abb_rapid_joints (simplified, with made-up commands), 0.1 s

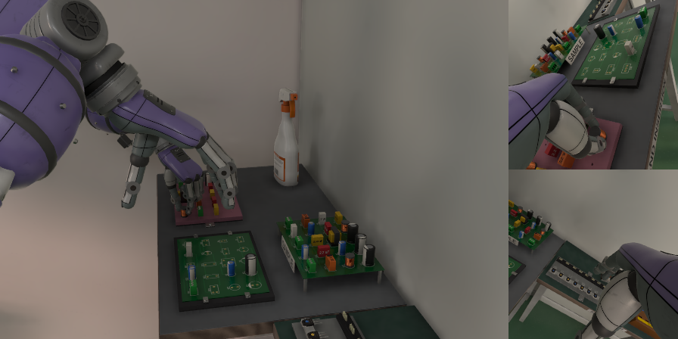R joints 155 65 -71 120 -88 101 -126, 459 -238 285, 0 0 -100, 100 0 0, 96, tips 15 -12 123, 21 106 124, 4 106 125, -13 107 122. L joints 124 85 -88 125 91 -51 -5, 464 256 34, 1 -1 -100, -72 69 -1, 5, tips 15 -32 125, 16 -61 126, 7 -43 74, -10 -40 66. Torso joints 226. Base. Camera 467 -822 546, 14 92 -37, 99 -15 -1
T_ROB_R: MoveAbsJ [155.4,65.3,-70.6,119.9,-88.4,101.0,-125.9], v10, fine, tool0;
T_ROB_R: g_MoveTo 96.0;
T_ROB_R: Set_thumb [14.9,-12.0,123.1];
T_ROB_R: Set_index [21.1,105.6,124.2];
T_ROB_R: Set_middle [3.9,106.3,125.3];
T_ROB_R: Set_ring [-12.5,106.7,121.6];
T_ROB_L: MoveAbsJ [124.3,85.2,-88.5,124.9,91.4,-50.8,-5.0], v10, fine, tool0;
T_ROB_L: g_MoveTo 5.3;
T_ROB_L: Set_thumb [15.3,-31.9,124.9];
T_ROB_L: Set_index [15.9,-60.9,126.0];
T_ROB_L: Set_middle [6.5,-43.5,74.4];
T_ROB_L: Set_ring [-10.1,-40.0,65.9];
Set_torso [226.2];
Set_base [0.0,0.0,0.0];

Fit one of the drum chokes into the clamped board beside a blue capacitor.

T_ROB_L: g_MoveTo 0.0;
T_ROB_L: Set_thumb [16.2,-45.9,119.9];
T_ROB_L: Set_index [17.9,-46.9,121.1];
T_ROB_L: Set_middle [6.5,-43.5,71.4];
T_ROB_L: Set_ring [-10.1,-40.0,62.9];
Set_base [-0.1,-0.1,0.0];
